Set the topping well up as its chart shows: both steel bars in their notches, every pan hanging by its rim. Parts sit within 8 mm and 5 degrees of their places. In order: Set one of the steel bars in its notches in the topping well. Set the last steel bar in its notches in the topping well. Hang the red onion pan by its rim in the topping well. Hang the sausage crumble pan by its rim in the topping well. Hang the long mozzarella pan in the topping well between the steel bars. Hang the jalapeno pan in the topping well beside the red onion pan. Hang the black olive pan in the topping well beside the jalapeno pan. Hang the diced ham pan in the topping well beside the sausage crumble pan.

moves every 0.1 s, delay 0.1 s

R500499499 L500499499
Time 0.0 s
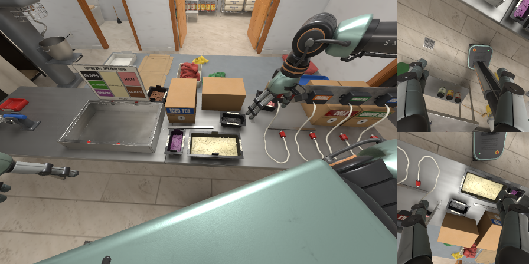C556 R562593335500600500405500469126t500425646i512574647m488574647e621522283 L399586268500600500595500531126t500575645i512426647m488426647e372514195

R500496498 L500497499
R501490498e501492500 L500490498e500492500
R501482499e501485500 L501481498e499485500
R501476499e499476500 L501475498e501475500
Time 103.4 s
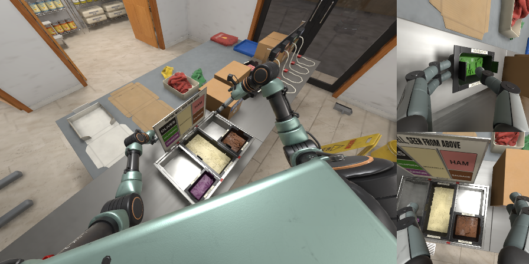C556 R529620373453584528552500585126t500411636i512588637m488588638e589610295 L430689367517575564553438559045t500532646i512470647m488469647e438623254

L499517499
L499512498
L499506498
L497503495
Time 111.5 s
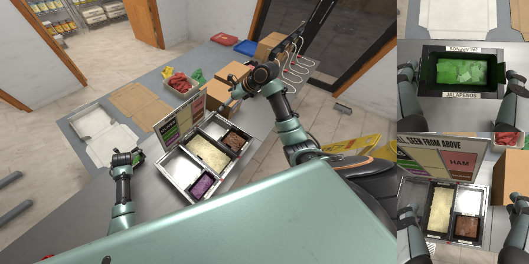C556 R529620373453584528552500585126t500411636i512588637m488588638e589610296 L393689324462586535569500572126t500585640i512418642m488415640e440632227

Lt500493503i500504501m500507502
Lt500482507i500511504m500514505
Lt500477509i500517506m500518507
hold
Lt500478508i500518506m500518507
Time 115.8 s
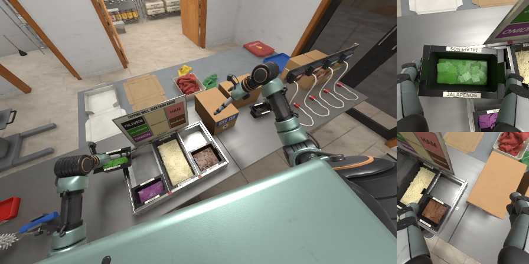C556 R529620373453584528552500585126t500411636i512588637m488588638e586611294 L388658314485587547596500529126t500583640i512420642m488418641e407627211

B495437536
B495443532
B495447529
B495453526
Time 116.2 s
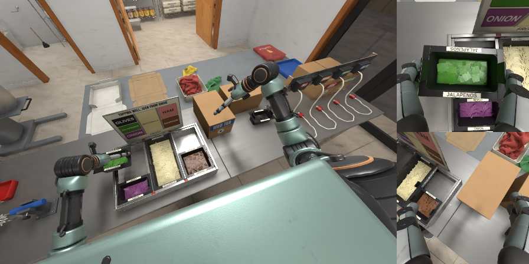C556 R529620373453584528552501585126t500411636i512588637m488588638e586610295 L388658313485587547596501529126t500583640i512420642m488418641e408627210

B496459523
B497466520
B497473515
B497480511
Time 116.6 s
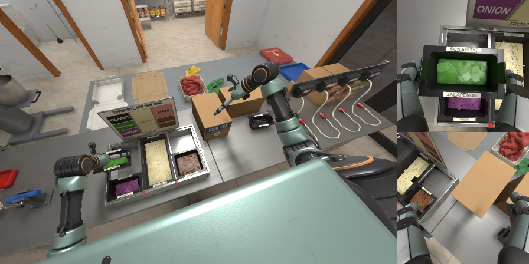C556 R528620373453584528552501585126t500411636i512588637m488588638e587611296 L388658313485587547596501529126t500583640i512420642m488418641e410627210

B498487507
hold
hold
hold
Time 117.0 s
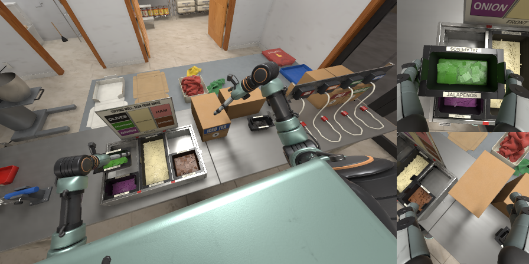C556 R528620373453584528552500585126t500411636i512588637m488588638e588611296 L388658313485587547596501529126t500583640i512420642m488418641e411627210

hold
hold
hold
L505504500501501501500
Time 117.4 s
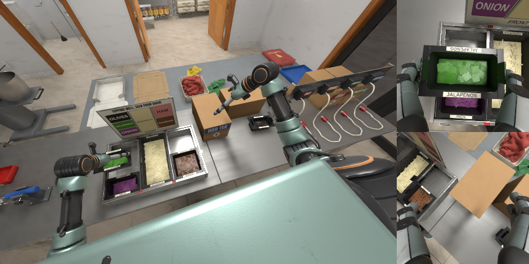C556 R529620373454584528552500585126t500411636i512588637m488588638e589610296 L388658314485587548596501529126t500583640i512420642m488418641e412627210

L507509501502502501500
L505507500502502500500
hold
hold
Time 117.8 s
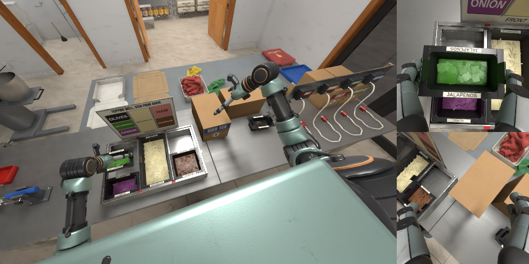C556 R529620373454584528552500585126t500411636i512588637m488588638e589610296 L390661314486586550596500527126t500583640i512420642m488418641e414628209

hold
hold
hold
L499506498
L497515498
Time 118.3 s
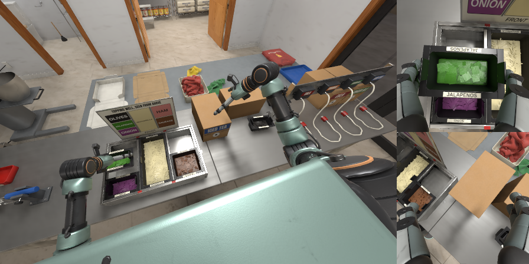C556 R529620373454584528552500585126t500411636i512588637m488588638e589610296 L390661314486586550596500527126t500583640i512420642m488418641e414628209

L497525498500499500500
L499529499
L501530499
L501526499
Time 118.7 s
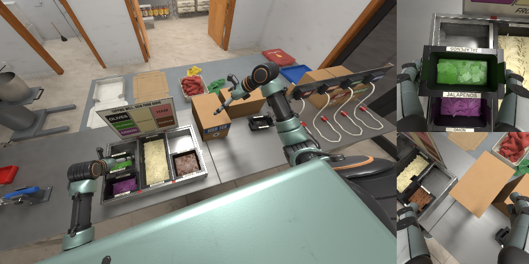C556 R529619373454584528552500585126t500411636i512588637m488588638e589610296 L389674314486586549596500528126t500583640i512420642m488418641e418629208

L500521498
L500515498
L500511498
L500507499
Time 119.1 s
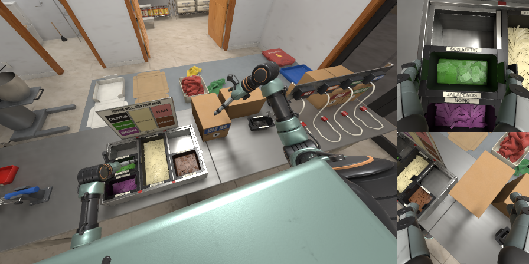C556 R529620373454584528552500585126t500411636i512588637m488588638e589610296 L389682314486586549596500528126t500583640i512420642m488418641e421630209

L500503499
hold
hold
Li500520507
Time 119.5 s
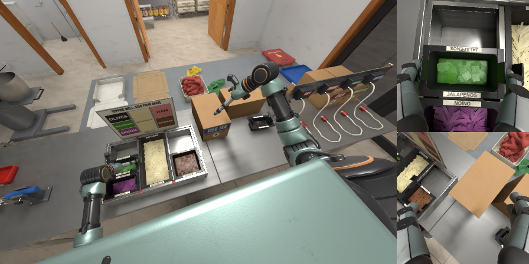C556 R529620373454584528552500585126t500411636i512588637m488588638e589610296 L389683314485586549596501528126t500583640i512420642m488419641e421630209

hold
L500499498
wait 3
L500500499t500490505i500510504m500508504
Lt500499500i500500501m500500501
Lt500501499i500498499m500498499
Lt500502498i500497498m500497498
Lt500502499
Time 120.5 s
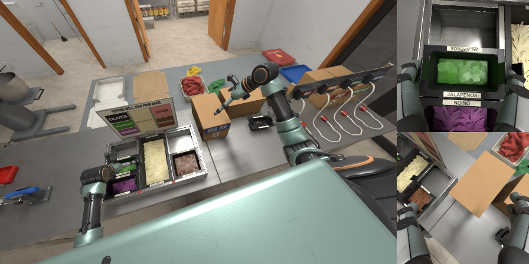C556 R529620373453584528552500585126t500411636i512588637m488588638e588610296 L389683314485586549596501528126t500586638i512418641m488417640e421630209

L499499498501500500500t500501499i500498498m500497498
Lm500497498
Lm500496497
L499494499m500495497
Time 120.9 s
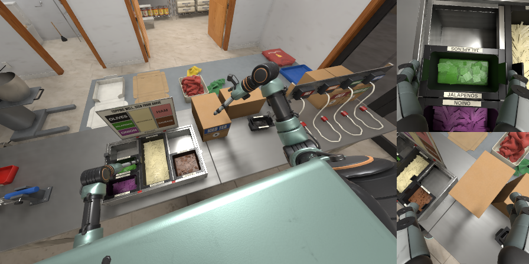C556 R529620373453584528552500585126t500411636i512588637m488588638e589610296 L389683314485585550596501528126t500587637i512416640m488418640e421630208

L499486499m500494497
L500475496t500503499i500497499
L503467490t500499501i500500501m500500501
L506462483t500494503i500504502m500505503
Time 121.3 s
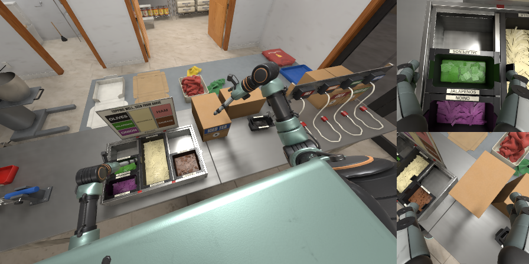C556 R529620373454584528552500585126t500411636i512588637m488588638e589610296 L389674312485585550596501528126t500589637i512414639m488413637e418629206

L508464476t500501500i500497498m500499500
L508469475
L507478480
L504487488
